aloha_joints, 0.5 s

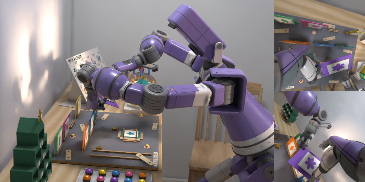R joints 145 28 -95 119 49 -67 65, 540 45 246, 46 0 -89, 73 57 38, 96, tips 15 -12 123, 23 106 124, 6 106 125, -10 40 66. L joints 121 34 -74 61 114 -99 72, 561 114 181, -60 -70 -38, -43 -12 89, 0, tips 17 -39 106, 19 -51 108, 7 -45 63, -10 -43 56. Torso joints 328. Base. Camera 365 1854 763, 4 -96 -28, -100 -5 6
[2.108, 0.599, -1.289, 1.071, 1.989, -1.735, 1.256, 0.00, 0.017, -0.039, 0.106, 0.019, -0.051, 0.108, 0.007, -0.045, 0.063, -0.010, -0.043, 0.056, 2.532, 0.494, -1.667, 2.085, 0.847, -1.167, 1.137, 1.00, 0.015, -0.012, 0.123, 0.023, 0.106, 0.124, 0.006, 0.106, 0.125, -0.010, 0.040, 0.066, 0.328, 0.000, 0.000, 0.000]

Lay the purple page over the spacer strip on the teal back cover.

[2.080, 0.628, -1.274, 1.096, 2.028, -1.747, 1.288, 0.00, 0.020, -0.057, 0.095, 0.023, -0.035, 0.095, 0.007, -0.045, 0.062, -0.010, -0.042, 0.056, 2.531, 0.491, -1.669, 2.088, 0.835, -1.174, 1.143, 1.00, 0.015, -0.012, 0.123, 0.023, 0.106, 0.124, 0.005, 0.106, 0.125, -0.010, 0.040, 0.066, 0.329, 0.000, 0.000, 0.000]
